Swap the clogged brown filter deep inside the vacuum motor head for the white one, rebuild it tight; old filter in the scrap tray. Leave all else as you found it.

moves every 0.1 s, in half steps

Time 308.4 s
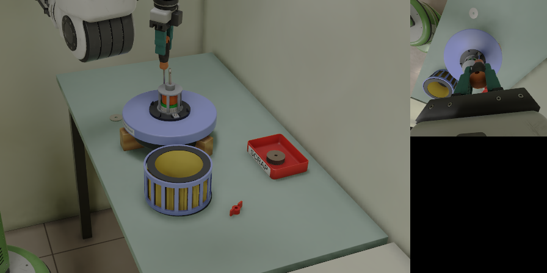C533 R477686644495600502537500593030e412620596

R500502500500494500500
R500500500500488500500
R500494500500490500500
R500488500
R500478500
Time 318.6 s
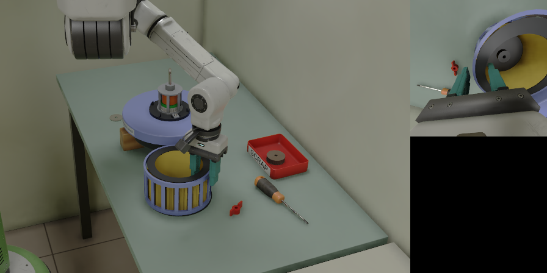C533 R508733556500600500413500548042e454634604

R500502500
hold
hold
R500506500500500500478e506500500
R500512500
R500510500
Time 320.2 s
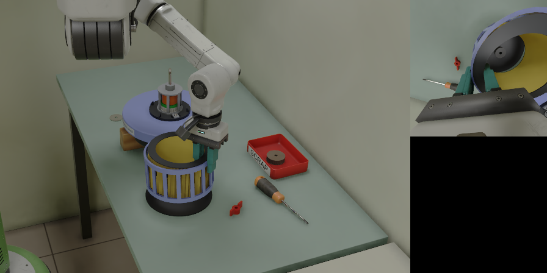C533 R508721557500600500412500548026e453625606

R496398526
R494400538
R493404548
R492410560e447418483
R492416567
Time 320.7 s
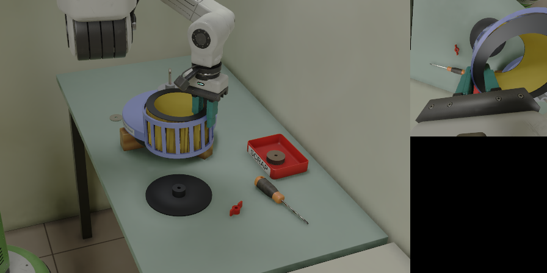C533 R506695568500600500413500549026e441602604

R493424575
R491430581
R490436585
R489440589e460468479
R487448594e470476482
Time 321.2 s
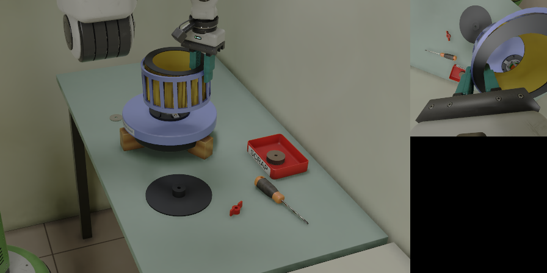C533 R504676589500600499413500549026e426590598

R486456598e473486487
R487466601e485496493
R487478601e494506500
R489498595e500520506
R491520583e505528510
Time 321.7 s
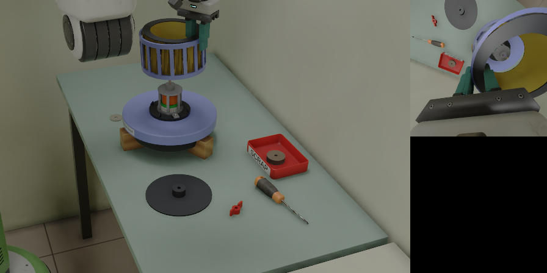C533 R500669616500600499413500549026e422591597

R494550553e509532511
R497570522e511536512
R499584504e508548513
R500588500e511548512
R500588500
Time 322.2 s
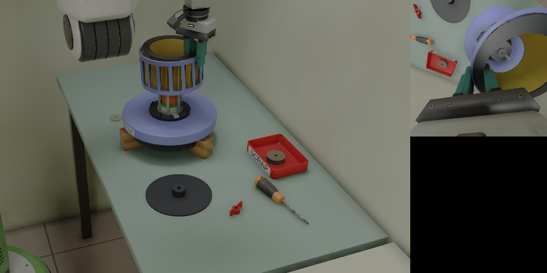C533 R500688623500600499413500549026e425603601

R500584500
R498568499
R501548498
R500524500
R500506500
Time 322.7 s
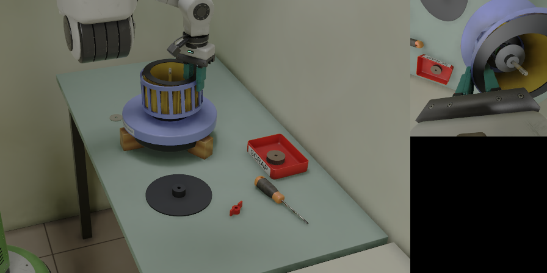C533 R500704623500600500413500549026e427613602

hold
hold
hold
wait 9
R500502500
R500506500
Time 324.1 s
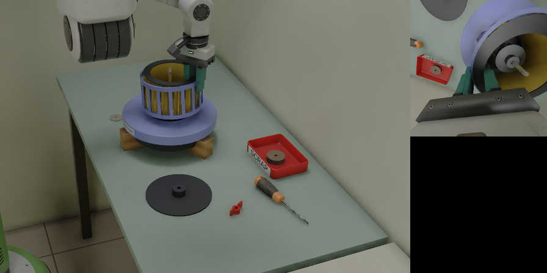C533 R500704623500600500413500548026e427613602

R500510500
R500510500
R498510499e504500501
R498510499e506496502
R499510502e503500503
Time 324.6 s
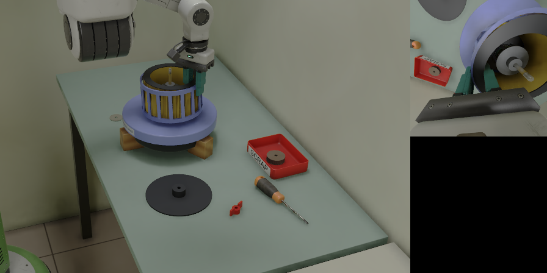C533 R499707623500600500413500548026e427614602

R500510500
R500510500
R500510500
R500510500
R500508500
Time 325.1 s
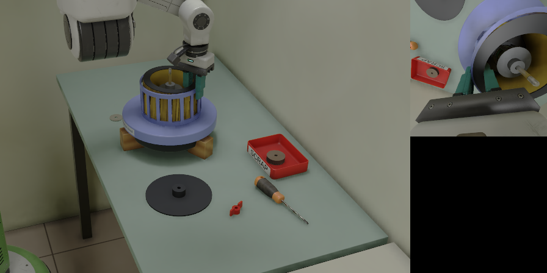C533 R499710623499600500413499549026e428616602

R500506500
R500506500
R498506499
hold
hold
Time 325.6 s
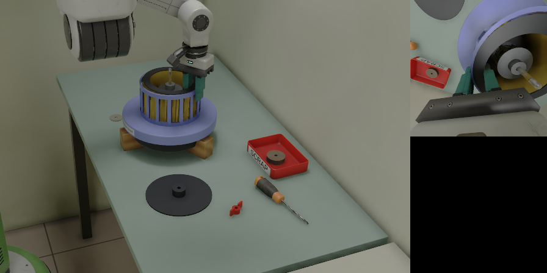C533 R499711623499600500413500549026e428617602

hold
hold
hold
R500500500
hold
hold
hold
R500500500500500500514
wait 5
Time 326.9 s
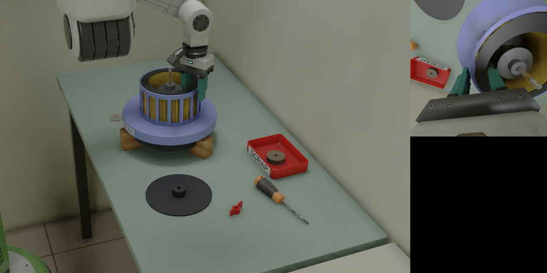C533 R499711623499600500413500549040e428617602

hold
hold
R500482500500500500508
R498460499
R499436496501504498500
R498426485500512500500
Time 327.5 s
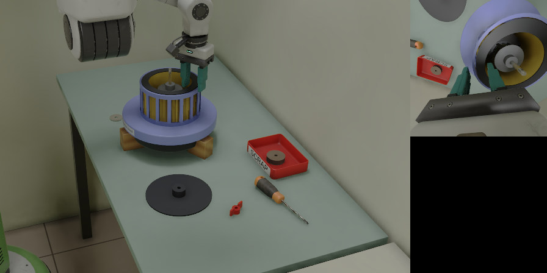C533 R499701623500600500414500550041e426613602

R495442461500534500500e484452491
R491470434500558500500
R489504413500574500500
R489530407500582500500
R490548405497582501500e499520502
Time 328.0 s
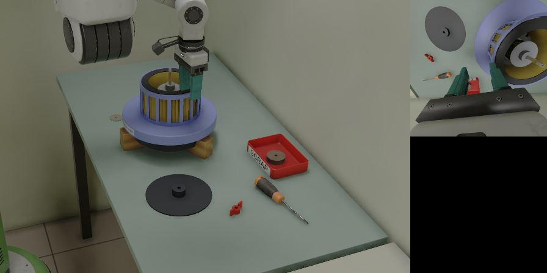C533 R497700603500600501458499591048e421607600

R489554408497578501500e509522505
R489560413500576500500e517526507
R489566415500572500500
R490570419500568500500
R491574422500566500500
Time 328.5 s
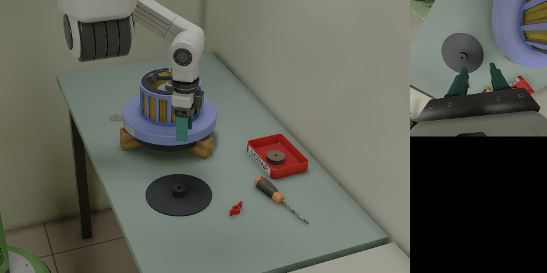C533 R494717580500600501525500597048e425615602

R491578428500562500500
R493580435500556500500
R493584448500546500500
R495584463500532500500
R498564480499516502500
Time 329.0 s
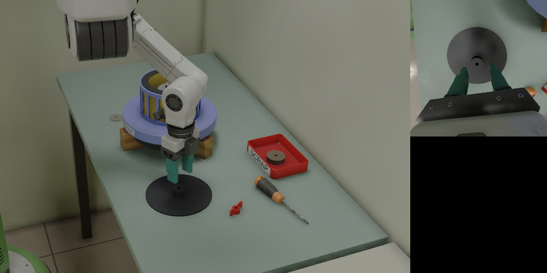C533 R492739566500600500562500578048e436631603

R500540494
R499520502500500500500
hold
hold
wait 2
R498518499
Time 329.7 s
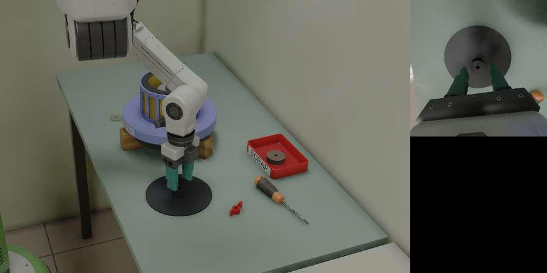C533 R492743566500600500563500578048e437635602

R497536497
R499536497
R500526500
R500514500
R498506499
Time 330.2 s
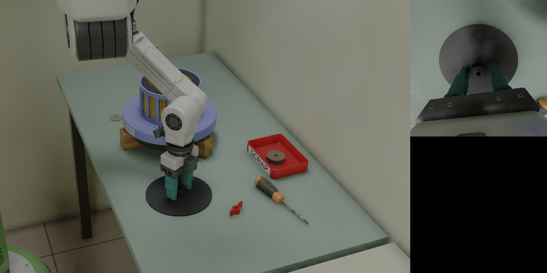C533 R492751565500600500563500578048e438640601

hold
R500500500
R500498500500500500478
hold
R500500500
hold
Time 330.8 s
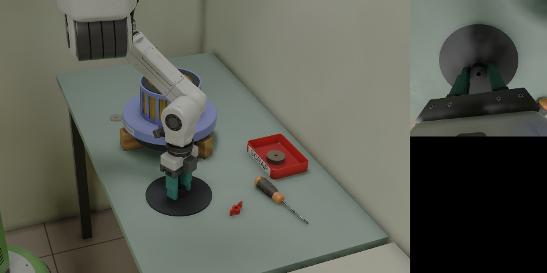C533 R492751565500600500563500578038e438640601

hold
hold
hold
hold
R499480502500500500490
R499456502
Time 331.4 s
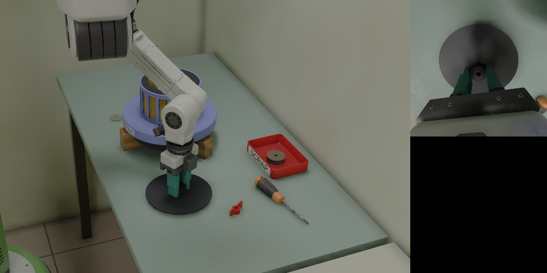C533 R491748566500600500563500578033e438639601

R500426506
R501406511
R497394518498500499500
R496394526
R494396538
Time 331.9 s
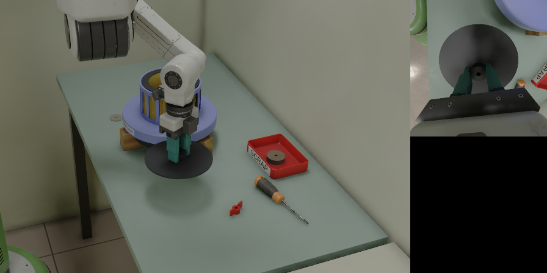C533 R491722570500600500563500578033e433618604

R494400546500500500500
R493406555
R493412563
R490418572
R488422578
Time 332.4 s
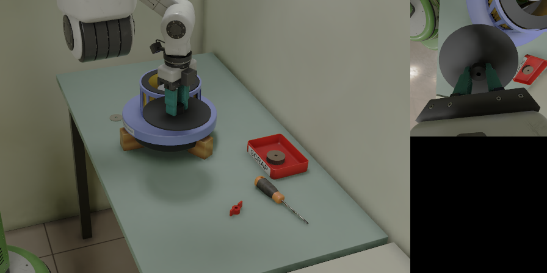C533 R489698587500600500563500578033e422594598

R488430584
R488438591
R487448596e478480483
R487458601e490488491
R486470605e494504498
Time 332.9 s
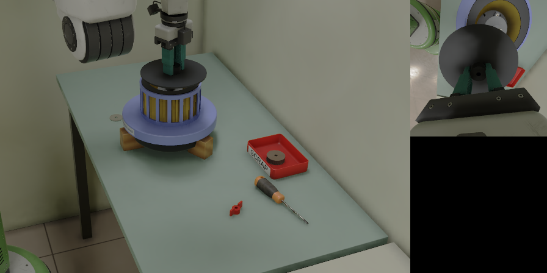C533 R485683612500600499563501578033e415587593

R486484605e500518506
R487508596e510534516
R490530581e513540519
R493542548
R498542518
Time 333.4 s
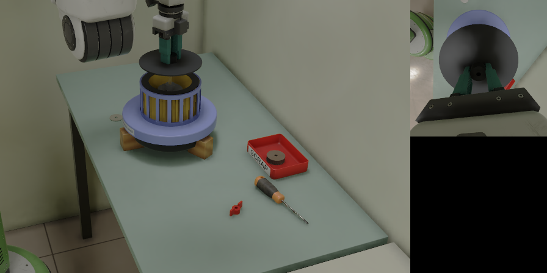C533 R483688633500600499563500578033e417595596

R501528503
hold
hold
hold
R498500499
R496500499
